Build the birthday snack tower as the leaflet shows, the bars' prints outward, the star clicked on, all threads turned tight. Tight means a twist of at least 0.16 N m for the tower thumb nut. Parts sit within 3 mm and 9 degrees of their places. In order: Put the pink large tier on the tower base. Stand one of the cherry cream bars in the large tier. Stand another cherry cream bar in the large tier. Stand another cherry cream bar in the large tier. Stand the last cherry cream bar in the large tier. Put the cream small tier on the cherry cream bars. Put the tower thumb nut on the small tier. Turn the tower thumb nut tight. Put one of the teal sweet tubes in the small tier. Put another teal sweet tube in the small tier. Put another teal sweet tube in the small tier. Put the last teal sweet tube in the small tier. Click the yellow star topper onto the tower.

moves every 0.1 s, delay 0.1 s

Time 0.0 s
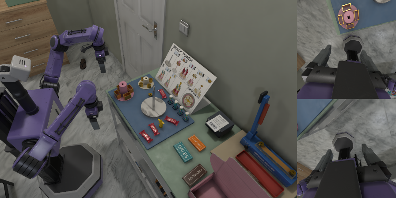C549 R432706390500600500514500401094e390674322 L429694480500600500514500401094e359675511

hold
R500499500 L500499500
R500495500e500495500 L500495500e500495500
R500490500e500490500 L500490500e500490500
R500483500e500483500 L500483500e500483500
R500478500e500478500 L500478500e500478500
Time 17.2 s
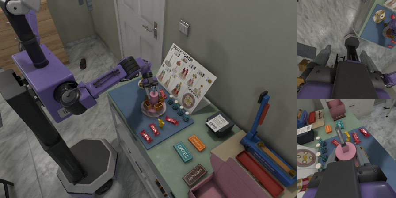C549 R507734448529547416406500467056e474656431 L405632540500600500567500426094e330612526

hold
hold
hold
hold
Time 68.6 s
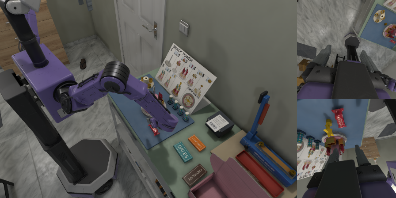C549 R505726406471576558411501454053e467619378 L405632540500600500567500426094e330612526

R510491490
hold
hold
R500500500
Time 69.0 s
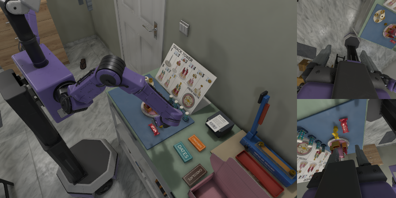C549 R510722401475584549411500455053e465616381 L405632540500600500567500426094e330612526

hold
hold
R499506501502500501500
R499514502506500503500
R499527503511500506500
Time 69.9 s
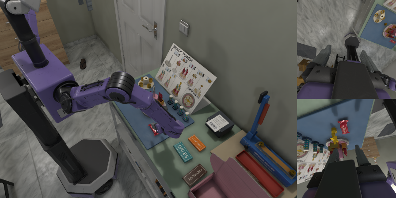C549 R509734403468571563411500454053e473627372 L405632540500600500567500426094e330612526

R497553506522501510500
R495548507516502507500
R494541509
R494532511
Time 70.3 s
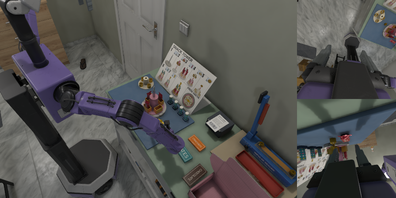C549 R508750405461552576411500454053e480652361 L405632540500600500567500426094e330612526

R495525511501501500500
R496516508
hold
hold
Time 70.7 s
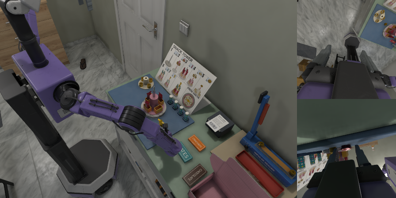C549 R507758408461550578411500455053e482660361 L405632540500600500567500426094e330612526

hold
hold
R500499501500500500460
R500499500500500500460
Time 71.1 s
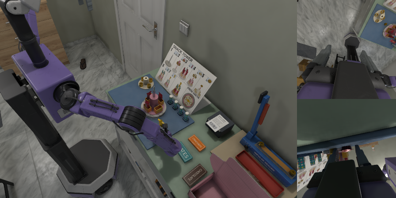C549 R507758408462550578410500456053e482661361 L405632540500600500567500426094e330612526

R500500500500500500461
hold
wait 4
R500491500
R498482501499499500500
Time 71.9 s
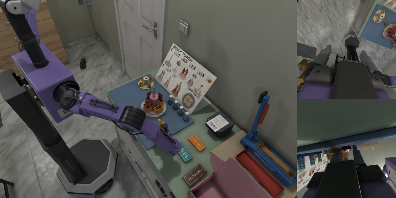C549 R507758408462550578410500455038e482661361 L405632540500600500567500426094e330612526

R491471506497493499500
R482464510495486497500
R478463513493481495500
R477465514492478494500
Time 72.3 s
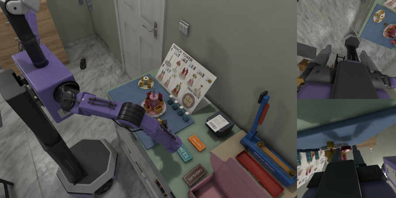C549 R505751409458552574413500451038e481653362 L405632539500600500567500426094e330612526

R480470514491477493500
R484474513491476493500
R488479512492475492500
R491482512493475492500e495474537
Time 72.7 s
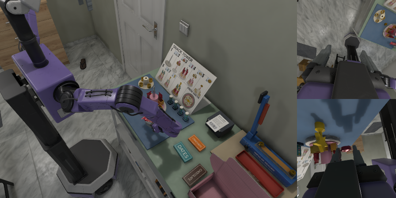C549 R499742413448561560425501434038e479639371 L405632540500600500567500426094e330612526

R493484511493476491500e494477536
R494486511494476491500
R496488511494476490500
R497489510495476490500
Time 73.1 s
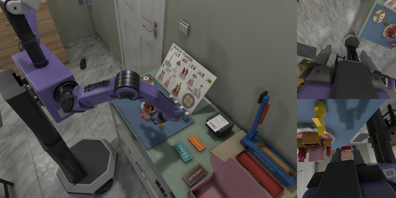C549 R496736417441571538447501415038e478632382 L405632540500600500567500426094e330612526

R499490509496476489500
R500491509496476489500
R501492509497476489500
R503492509498476489500
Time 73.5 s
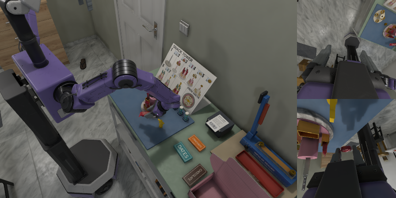C549 R495733420442579518471501404038e475627390 L405632540500600500567500426094e330612526

R504493508499476489500
R504494508499476489500
R505495508500476488500
R505496508501476488500
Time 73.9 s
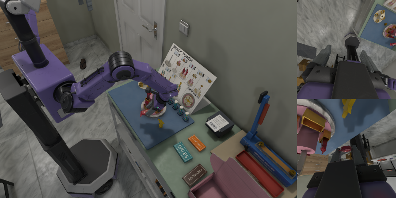C549 R496731423449586502497501400038e471623397 L405632540500600500567500426094e330612526

R506496508502476488500
R507496508503477489500
R507497508503476489500
R508497508504476489500
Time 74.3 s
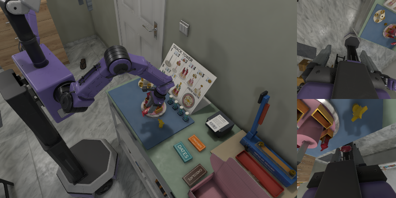C549 R498730425460591493520501402038e468619401 L405632540500600500567500426094e330612526

R508498507505476489500
R508498508506476490500
R507498508506476490500
R508498508507477491500
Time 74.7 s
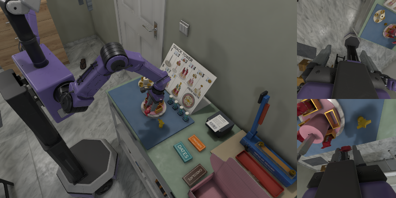C549 R500729428475596489548502412038e465617401 L405632540500600500567500426094e330612526

R508498508507477491500
R508499508508476491500
R508499508508476492500
R508499508509476492500
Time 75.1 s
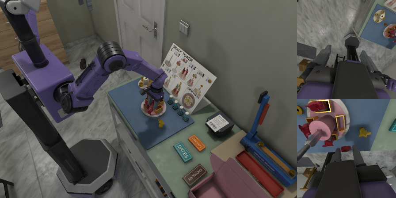C549 R503728430487599491569502427038e463615399 L405632540500600500567500426094e330612526

R508499508509476493500
R508499508509476493500
R508499508510476494500
R507500508510477495500
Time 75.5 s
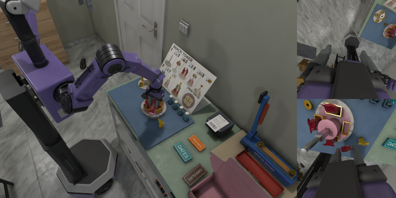C549 R505728433496600499585502448038e463614394 L405632540500600500567500426094e330612526

R507500508511477496500e510510467
R507500508511477496500
R507500507512476497500
R507501507512476498500
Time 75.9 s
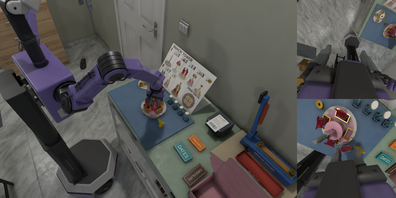C549 R508728435500600509596502471038e466616385 L405632540500600500567500426094e330612526

R506501506512476499500
R506501506512476500500
R506501505512477501500
R506501506512477501500
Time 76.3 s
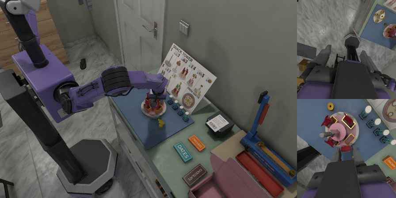C549 R510729438498598522600503498038e470623374 L405632540500600500567500426094e330612526

R506501505512477501500
R505501505512476502500
R504501504512476502500
R504501504511477502500
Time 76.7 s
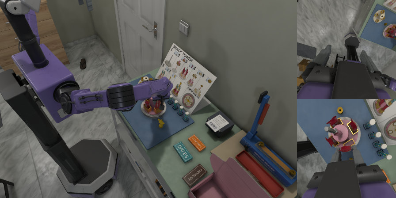C549 R511729439490594531598503520038e474633364 L405632540500600500567500426094e330612526

R504501503510480502500
R504501503509482502500
R503501502508485502500
R503501502507487502500
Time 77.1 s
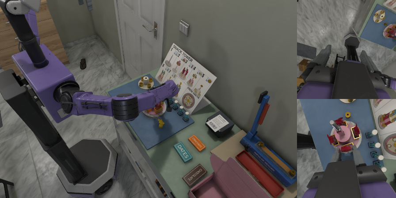C549 R513729440478589539589502546038e477643361 L405632540500600500567500426094e330612526

R502502501
R501503501502495501500
R500504500501498500500
R499504500
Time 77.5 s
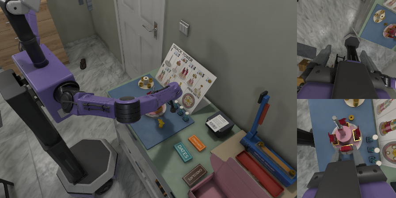C549 R513730441472587541583500556038e479646361 L405632540500600500567500426094e330612526

R500503500
R500503500
hold
hold
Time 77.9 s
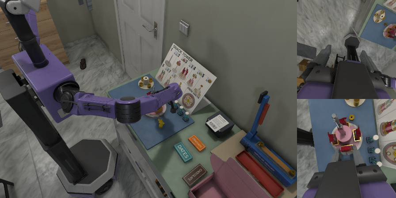C549 R513731441472587542583500556038e479647361 L405632540500600500567500426094e330612526

hold
hold
R499504500
R499508500
R499513500500499501500
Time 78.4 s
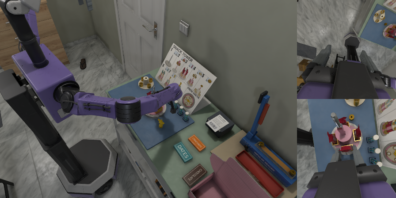C549 R513732441472587542583500556038e479647361 L405632540500600500567500426094e330612526

R500517500500497501500
R500518500500496500500
R500518500500495500500
R500516499501495500500
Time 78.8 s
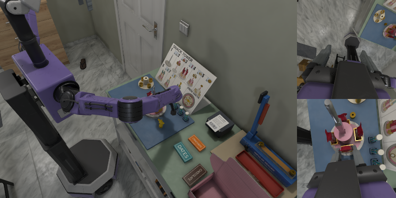C549 R513737441470586540581501559038e480649364 L405632540500600500567500426094e330612526

R501512499501496500500
R500510499500497500500
R500508500500497500500
hold
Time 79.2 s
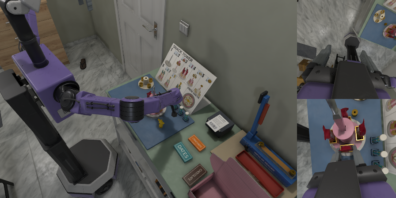C549 R513741441468586539578501562038e482651366 L405632540500600500567500426094e330612526

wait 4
R500501500
hold
R500501500500500500515
hold
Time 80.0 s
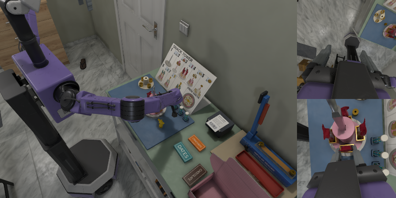C549 R513742441467586539577501563038e482651367 L405632540500600500567500426094e330612526

hold
hold
R500499499
R503492496
R506484493500501500500
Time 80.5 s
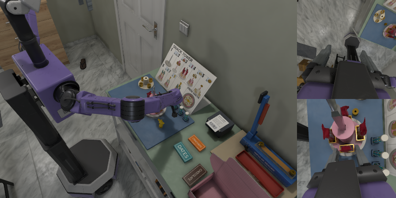C549 R513742441467586539577501563053e482651367 L405632540500600500567500426094e330612526

R512471493499503499500
R517463497498506498500
R521462511495512497500
R522466526493517496503
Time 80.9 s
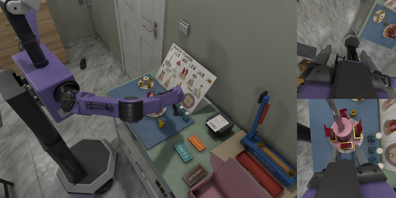C549 R516737439469586539579500562053e481649364 L405632540500600500567500426094e330612526

R518473541491521495500
R513479551490523495503
R505484559490524495500e498471554
R498489564490525495500
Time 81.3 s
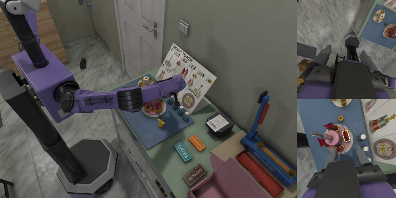C549 R522726449481591537590501544058e480640374 L405632540500600500567500426094e330612526

R490494567490525496500
R484499569490524497500
R478505570489524498500
R474509570489524498504
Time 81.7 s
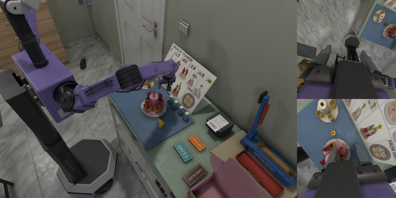C549 R521723469494595529598501519058e478632394 L405632539500600500567500426094e330612526

R469515567489524499500
R465518564490524500500
R461523559490524501500
R458527553490524501500
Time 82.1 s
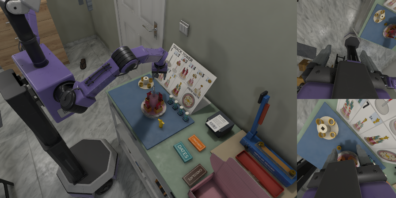C549 R513727490501598518600501493062e471632419 L405632540500600500567500426094e330612526

R456532545490524502500
R456534536490523503500
R462531527492520503500
R470525518494515502500
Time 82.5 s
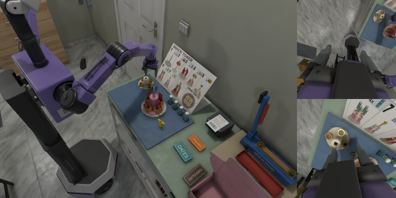C549 R500736505502600506594500467062e461640438 L405632540500600500567500426094e330612526

R482518510496510501500
R491512504
R497507502
R499505500
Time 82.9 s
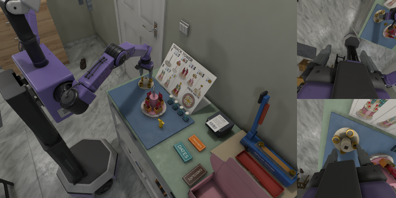C549 R492743510500600500589499454062e457647445 L405632540500600500567500426094e330612526

R500503500
R500503500
hold
hold
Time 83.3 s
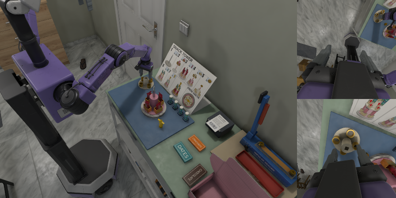C549 R492744510500600499589499454062e457648445 L405632540500600500567500426094e330612526

hold
R500506500
R500511499
R500518499
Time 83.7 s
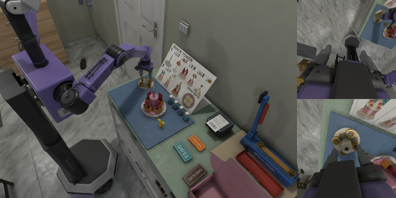C549 R492745510500600499589499454062e457648445 L405632540500600500567500426094e330612526

R500522499
R500521500
R499519500
R500511500501500500500
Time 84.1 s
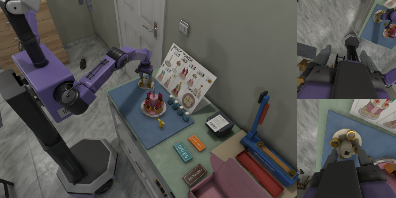C549 R492751510500600499589500454062e458653446 L405632540500600500567500426094e330612526

hold
hold
hold
hold
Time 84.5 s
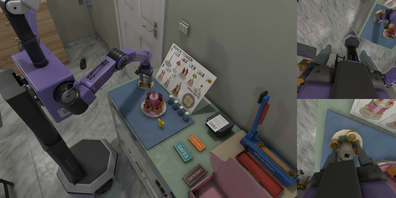C549 R492754510500600500589500454062e458654447 L405632540500600500567500426094e330612526

R500500500500500500460
R500500500500500500460
R500500500500500500460
R500501500500500500490
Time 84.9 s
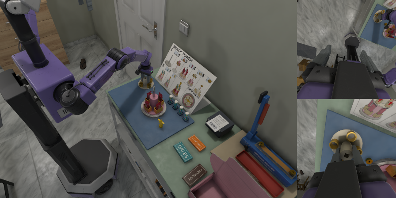C549 R492754510500600500589500454037e458654447 L405632540500600500567500426094e330612526

R500500500500500500490
R500500500500500500490
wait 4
R500492500
R500483499500501500500
R501469495500506500500
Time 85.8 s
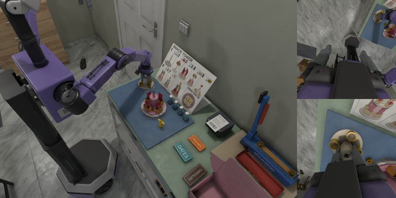C549 R492753510500600500589500454037e458654447 L405632540500600500567500426094e330612526

R502459489500512500500
R504451483500518500500
R505448478500522501500
R506446474499524501500
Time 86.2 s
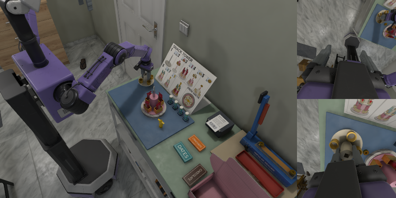C549 R493740506501600501582500443037e457644444 L405632540500600500567500426094e330612526

R507446470499525501500
R507446467499526500500
R508446463499526500500
R508447461500526500500
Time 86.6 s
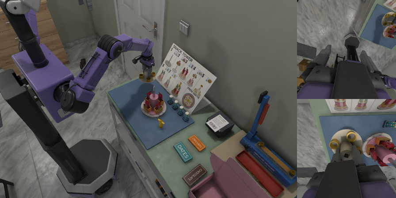C549 R495724497500600500564500423037e454630437 L405632540500600500567500426094e330612526

R509448460500526501500
R509451459500526501500
R510454458500526501500
R510458457499526501500
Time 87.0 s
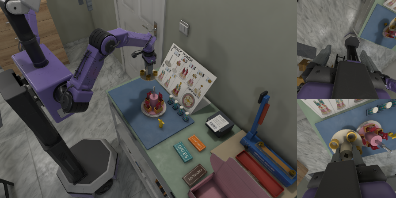C549 R498708485500600501541500409037e450617428 L405632540500600500567500426094e330612526

R510462457499526500500
R509467458499526500500
R509472459499526500500e488483476
R509478461500526500500
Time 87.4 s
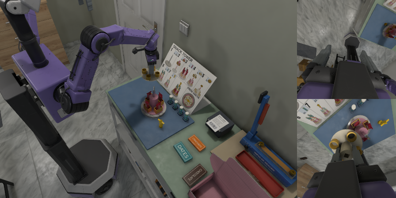C549 R501696472500600500514500401037e445609419 L405632540500600500567500426094e330612526

R509484463500526501500
R509493465500526500500
R507501468500526500500
R507508472499526500500
